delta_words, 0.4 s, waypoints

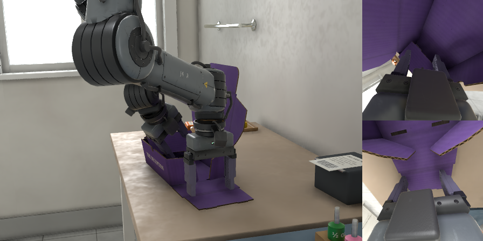R 56 357 938, 0 100 0, 93 0 37, 85. L -20 318 1162, 39 76 52, -62 63 -46, 60. Base. Camera 1182, -1 21 98, 100 3 0

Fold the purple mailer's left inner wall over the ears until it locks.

R left 1 down 15 away 1 cw 1 L left 11 up 8 away 28 tipnear 5 ccw 34 tipright 15 open 10 B500500500
